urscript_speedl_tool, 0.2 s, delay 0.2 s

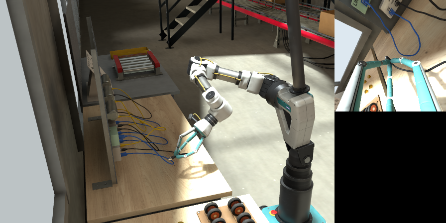R -14 869 1370, -74 58 -34, 53 81 24, 3, tips 0 -7 198, 9 3 199, -7 2 200. Base. Camera 986, -3 43 90, 100 7 0

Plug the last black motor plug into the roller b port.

speedl(in_tool([0.185, -0.048, -0.099, 0.02, 0.04, 0.05]), a=5)
rq_move(255)
set_thumb([0.000, 0.000, 0.000])
set_index([0.000, 0.000, 0.000])
set_middle([0.000, 0.000, 0.000])
set_base([0.000, 0.000, 0.00])
